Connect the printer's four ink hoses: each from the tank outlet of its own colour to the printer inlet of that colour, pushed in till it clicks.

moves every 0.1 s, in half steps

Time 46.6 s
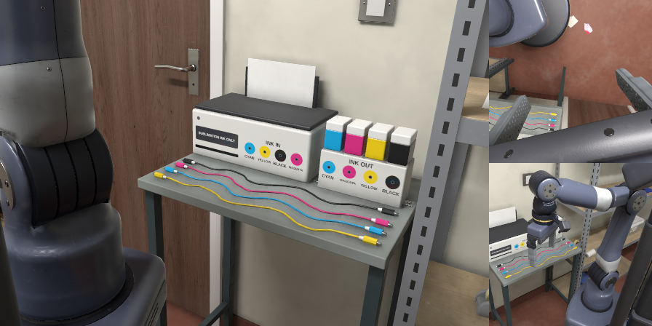C522 R390503421500600500400500509110e451461364

R503500500
R515504507
R533510519503502500500
R557518533507506500500
R581526548509510499500
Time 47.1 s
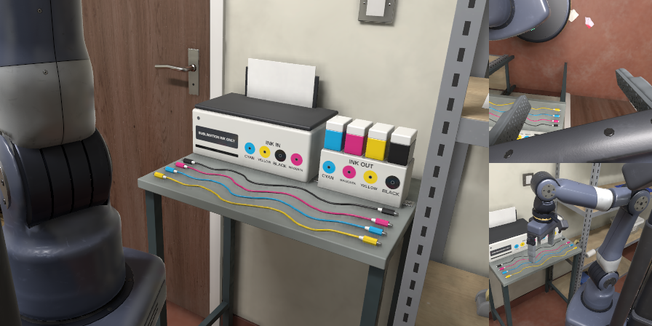C522 R399506427500600503401500512110e452461361

R595532555513512498500
R602534558515512497500
R607534554515512497500
R608534553515512497500
R608536549514512495500
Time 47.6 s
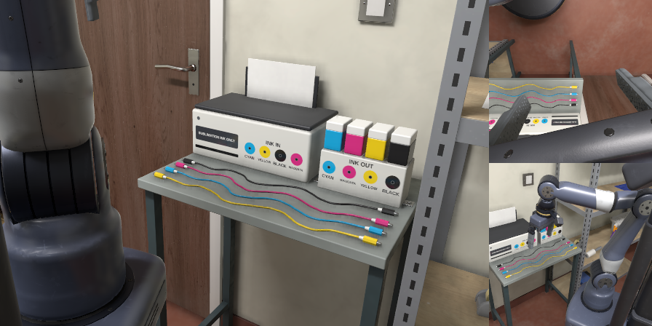C522 R425515440503599514403499522110e451462352

R609536548514512495500
R612536544515512494500
R614538540515514494500
R615538534515514494500
R616538533514512492500
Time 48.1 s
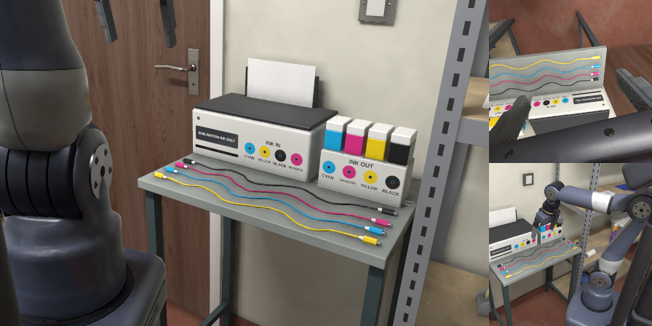C522 R455525451509596526406499534110e443462351

R616538529513512494500
R618540525513512494500
R614538520514512492500
R611536515514512492500
R596532511510510493500
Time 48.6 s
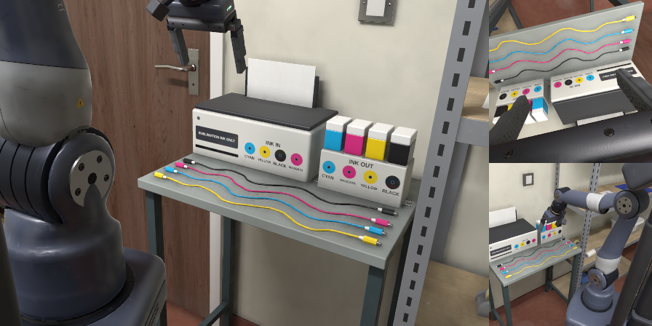C522 R489537456517592536411499545110e441461361

R572524508507506495500
R545514505
R518504502
hold
R500500500
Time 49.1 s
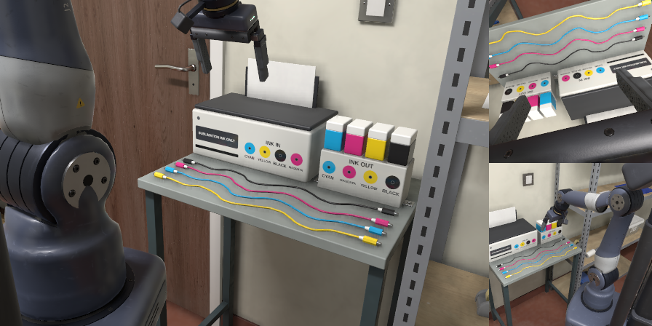C522 R497540457519591538411500546110e443460367

R500500500500502500496
R511506502500506500500
R527516503501510502488
R547530504502520503500
R567540504502532503484
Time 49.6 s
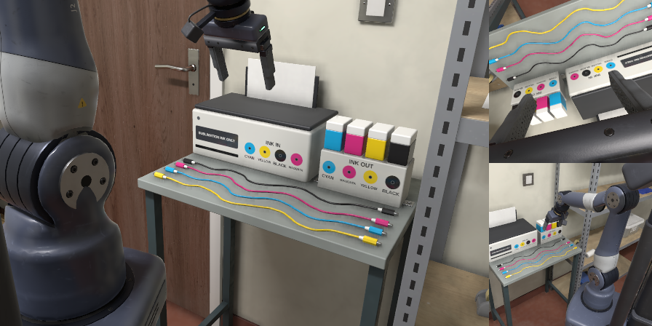C522 R504545458523591536418498557090e445460370

R577546505503540505500
R579546505503542505484
R581548504505542504500
R584550505505544504484
R581548504505544504500
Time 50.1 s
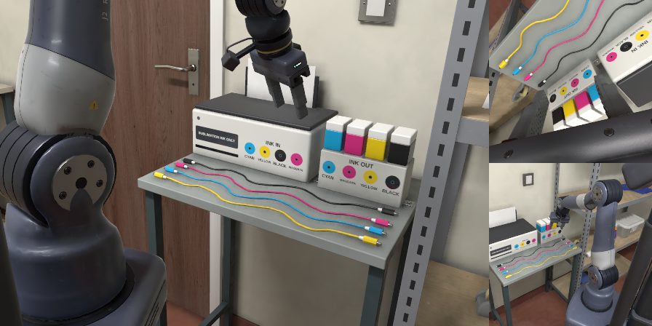C522 R527558459531591529447492584057e458463385

R578548504506544501483
R580548502506544501500
R581548504506544501483
R583550503507544500500
R578548504507544500490
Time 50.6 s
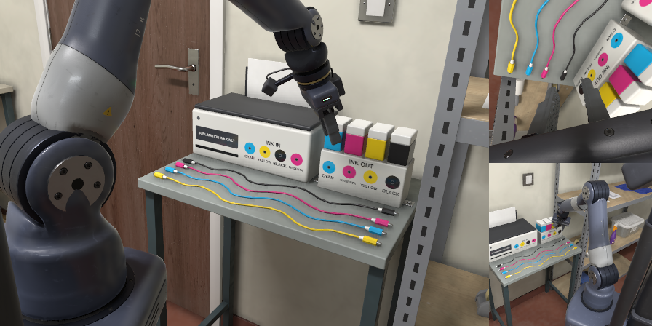C522 R549572460540590519486486598026e474470399

R578546504507544500500
R578548504509544499500
R576550503508542497500
R575554506506544498500
R566556507506542498500
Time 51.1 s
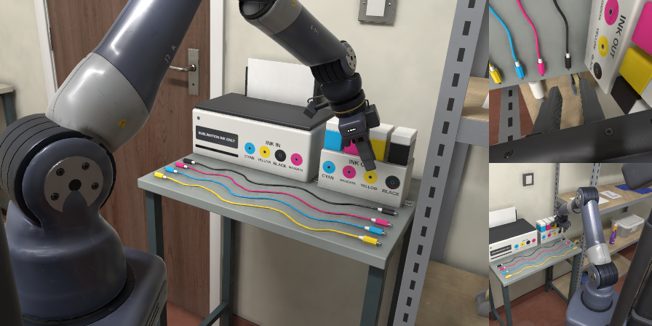C522 R570587461545589507526480594025e490484410

R557560509507540495500
R543558509505534497500
R526548509503522498500
R513530505502512496500
R504510502
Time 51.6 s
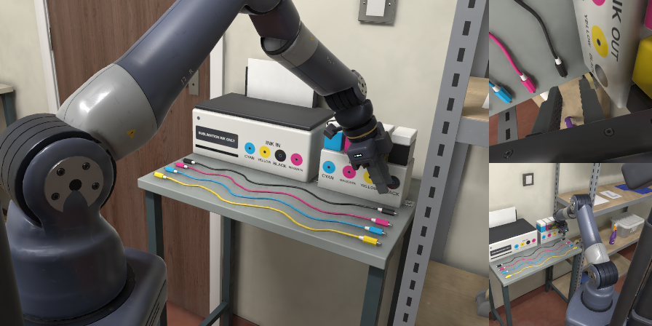C522 R579599463548588499546476585025e499497418

hold
hold
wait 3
R498498497
R498496497
hold
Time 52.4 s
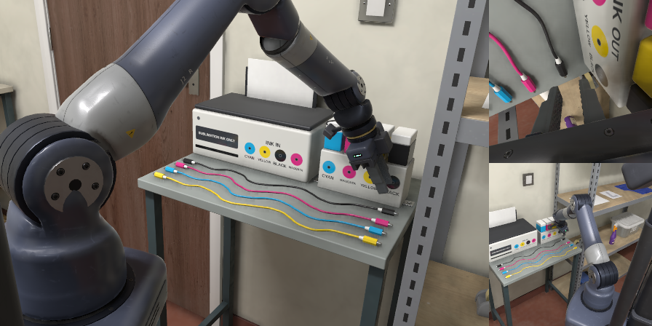C522 R579599463548588499546476585025e499497418

hold
R499502498
R504516495
R509532491501500502500
R511546492
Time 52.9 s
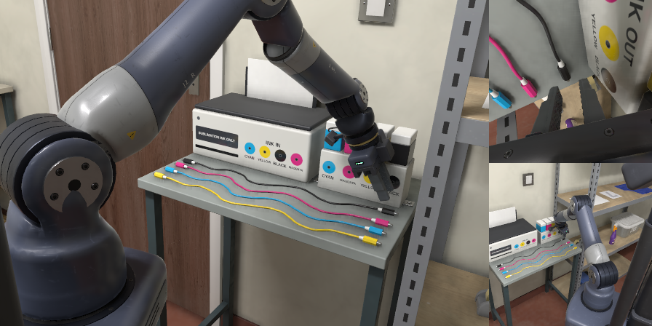C522 R580604462548588499546476585025e501499419

R508550494
R504542499500500500500
R502528499498500501500
R497512495492500503500
R493504490486500508500
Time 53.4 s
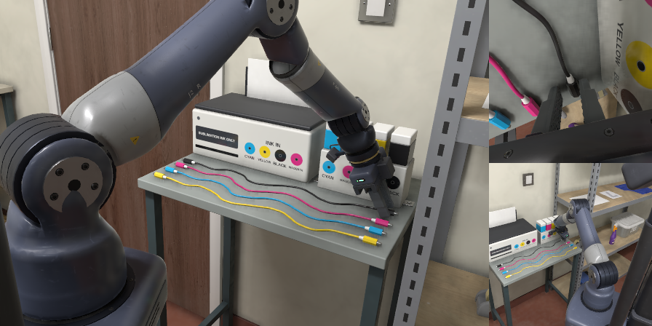C522 R581613461546589496547480586025e504505421

R492502489482500510500
R490504485479500512495
R492504486481500511500
R494502487484500509500
R496500491491500504500
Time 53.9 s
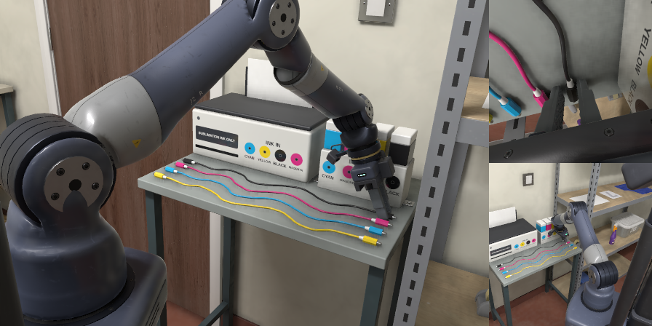C522 R579614458537591481548499588020e505510424

hold
hold
R499498498500500500481
hold
hold
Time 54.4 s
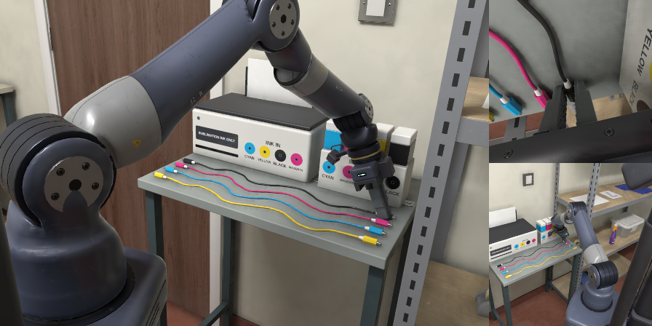C522 R579614458537591480548500588013e506510424

hold
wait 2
R499486498500494500500
R499474498500486500500
R499472498500474500500
R500476500500462500500
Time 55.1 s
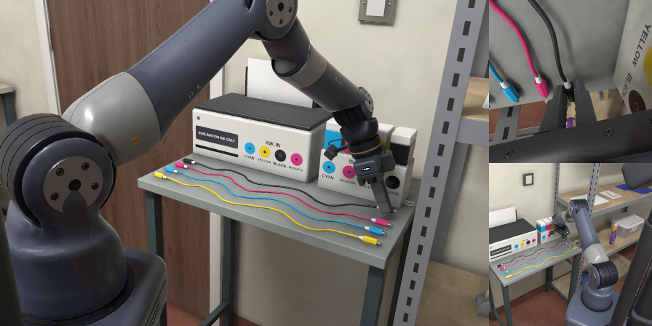C522 R579609458539591486534500594013e504506422

R498478501500456500500
R498478501500454500500
R498478501500452500500
R497478500500452500500
R497478500500452500500
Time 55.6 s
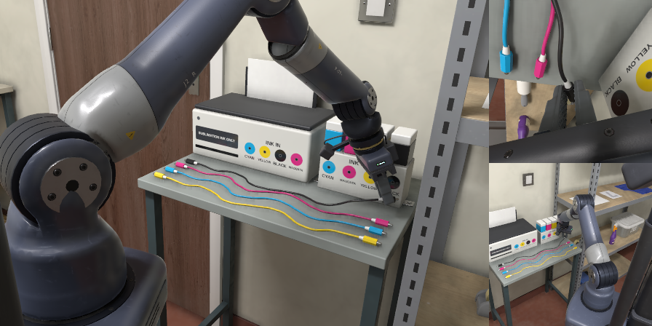C522 R579604458542591504489500599013e502498416

R497478500501452502500
R497478500501452502500
R494480499500452500500
R493480497500450500500
R492480496500450500500
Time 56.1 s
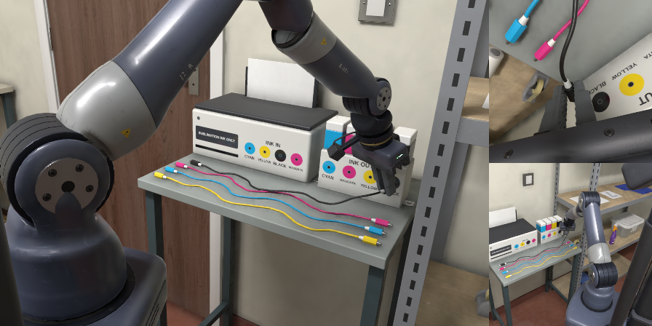C522 R578598458535591522446500584013e502492409

R494484495500450500500
R495492496500452500500
R498502504500452500500
R502510513500456500500
R507516517500472500500
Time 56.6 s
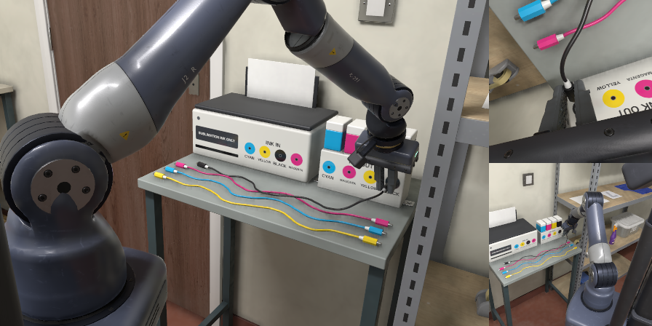C522 R577598459524591534418500557013e505493405

R510516518500486500500
R505508511
hold
R497498500502500499500
hold
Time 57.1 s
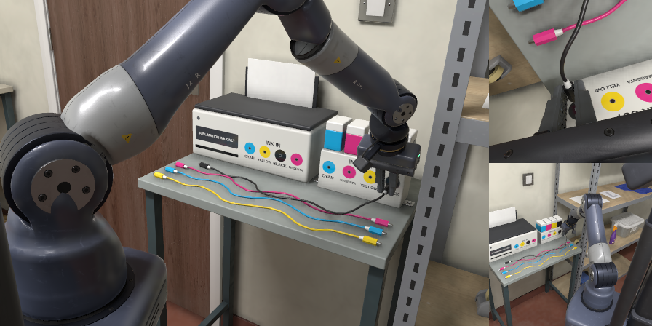C522 R579600461521591536415500552013e507496406

R500498500
hold
hold
R502498503
R508498511
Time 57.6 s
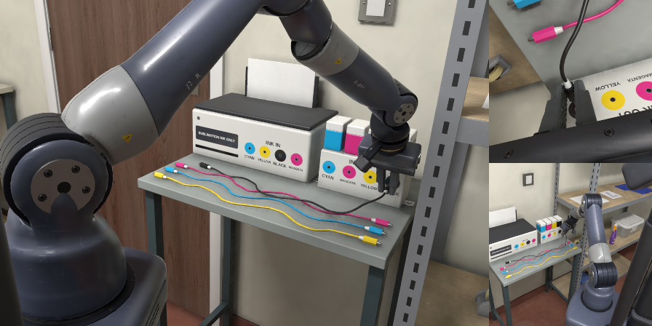C522 R580600462521591536415500552013e507496407

R511498519497500500500
R511498519
R510500518
R508498514
R508498514
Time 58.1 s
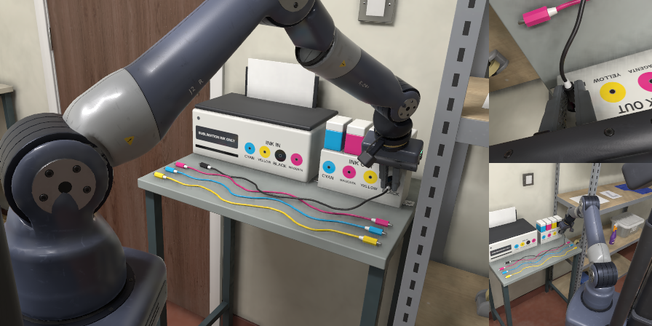C522 R582600467521592534415500552013e509500409

R512498516
R511498519
R512500521
R510500515
R501498502
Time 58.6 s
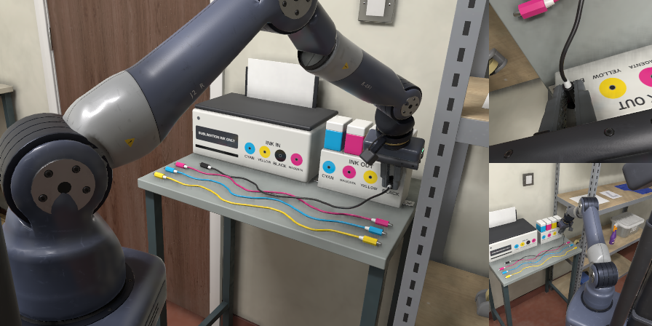C522 R583600469521592534415500552013e510503411

R500498497
hold
hold
R500498500502500499511
hold
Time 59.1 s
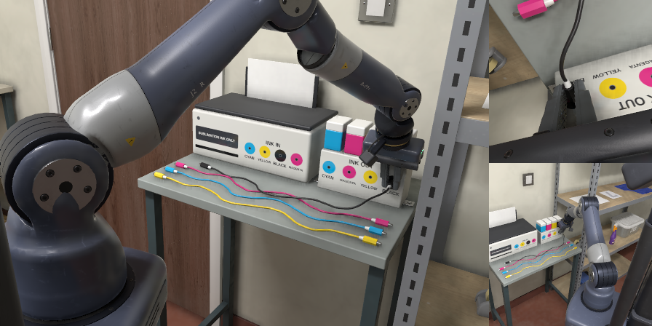C522 R583600469521591535415500552018e510502410

hold
hold
R496496498500502500500
R497482495500506500500
R497468492500512500500
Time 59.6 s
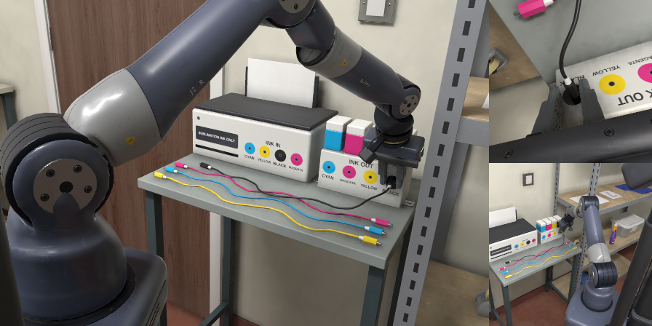C522 R583598468523591534416500555024e509501410

R496466491500526500500
R495472489500540500500
R494474487500546500500
R490476482500548500500
R486480480502548499500
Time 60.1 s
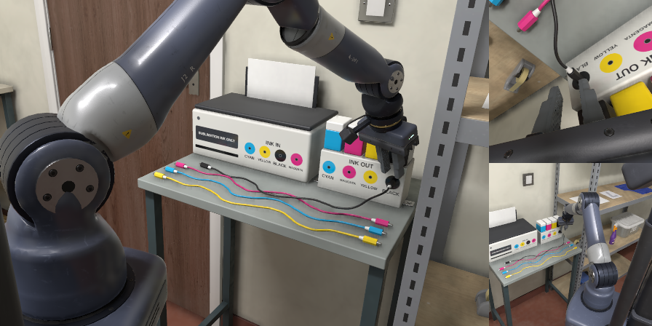C522 R582591465534591523444500583024e503494410

R484486477500548500500
R483494475500550500500
R483500475499550498500
R483508475499548498500
R481512477500548500500
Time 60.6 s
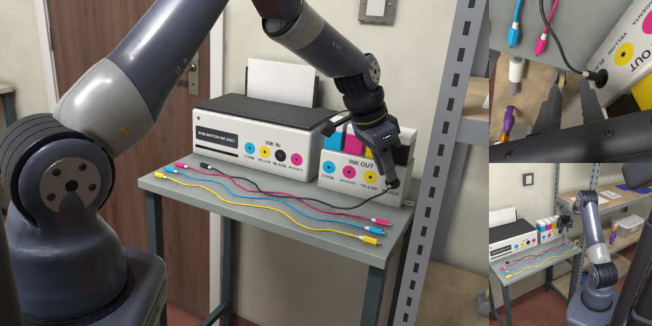C522 R577591458542591505486500599024e498490411

R485516479500550500500
R486520480500550500500
R487522482500550500500
R488522484500548500500
R489522488500546500500
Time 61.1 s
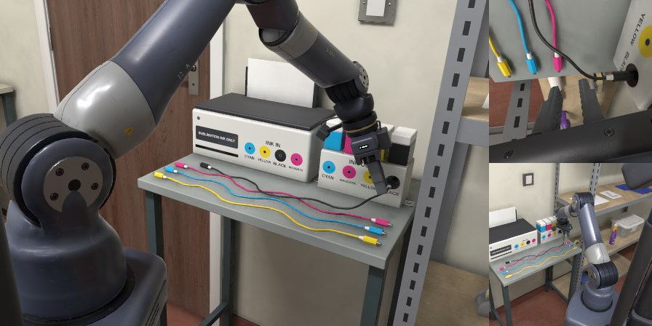C522 R574597454539591486532500595024e498494416

R489524488500542500500
R492522489500530497500
R492522489499520498500
R495512493
hold
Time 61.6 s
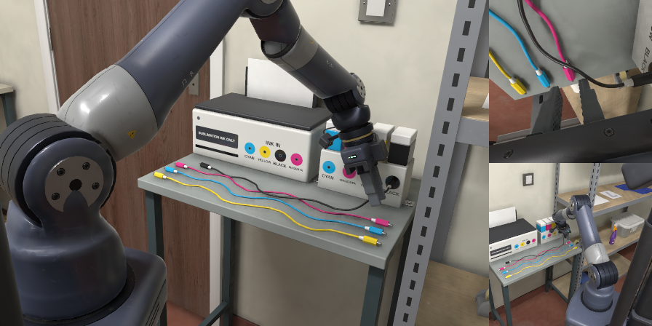C522 R572602452536590478551501586024e500498419

R499498498
hold
R499502498
R505514497
R511528492503500500500
R511540492
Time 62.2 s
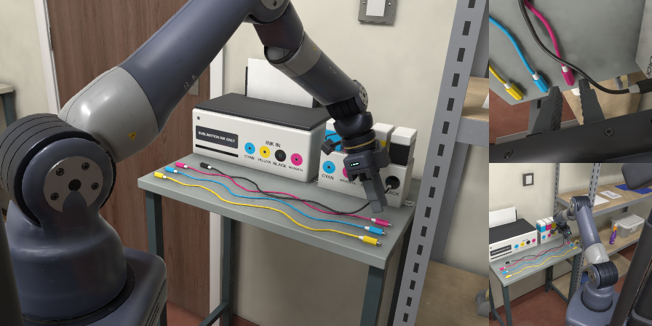C522 R574607451536591479551500586024e501500420

R509544491
R504534495
R499522498
hold
R497502500
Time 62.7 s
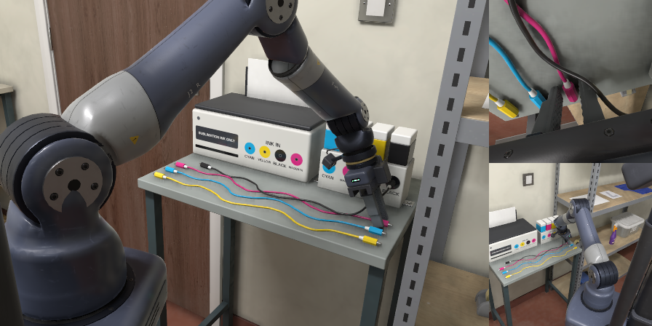C522 R575614450536591479551500586024e504505421

R499500498500500500476
hold
hold
hold
hold
hold
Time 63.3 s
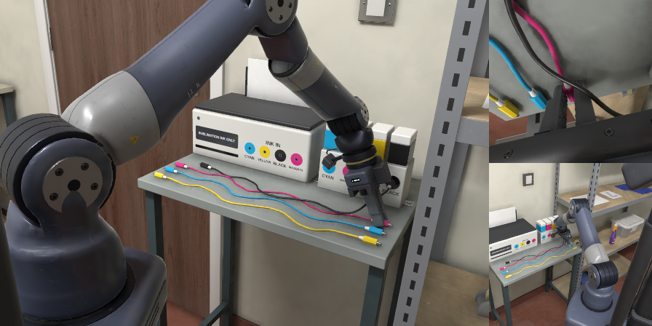C522 R574614450536591479551500586012e504505421

R499480498500494500500
R496460498500486500500
R491442494502472499500
R485436493500460500500
R475434493500454500500
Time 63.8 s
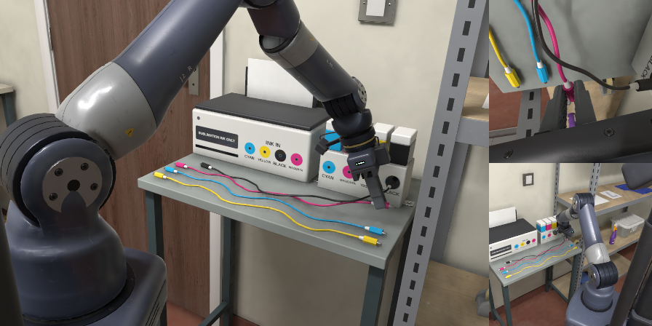C522 R572601449541591488528500596012e499495416

R467436491500450500500
R460440489500450500500
R456444489500452500500
R451448493500452500500
R450452501500450500500
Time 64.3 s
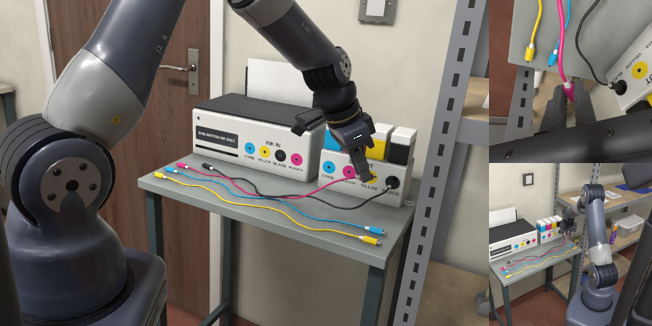C522 R560585448542590508482499598012e487478404

R453470521498450501500
R460494540498450501500
R476520553500450500500
R493538556501450502500
R501544558501450502500
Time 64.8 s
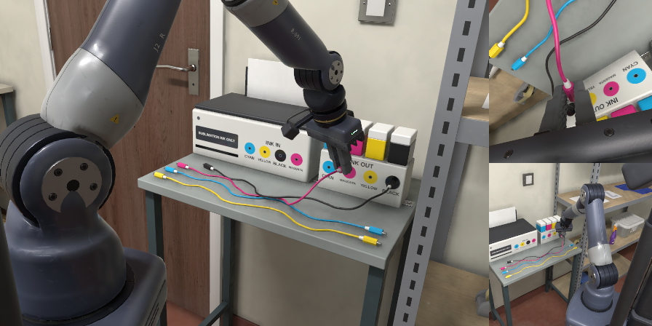C522 R554589460533591526439500579012e485477404

R505544555502450499500
R508542553502452499500
R510538549502458499500
R512532538500472500500
R511524526500488500500
